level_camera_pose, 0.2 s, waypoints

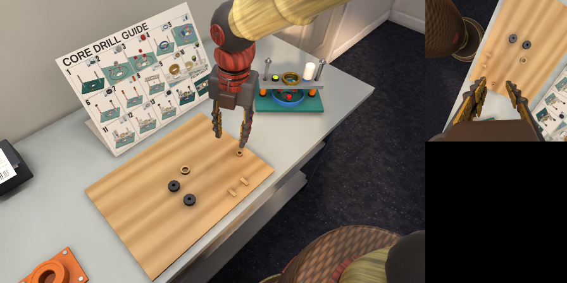R 38 539 453, 1 100 1, -95 1 30, 48. Camera 700, -1 78 62, 100 1 0
R510635363501600501405501530048

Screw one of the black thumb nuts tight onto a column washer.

R500639354500600500403500525048
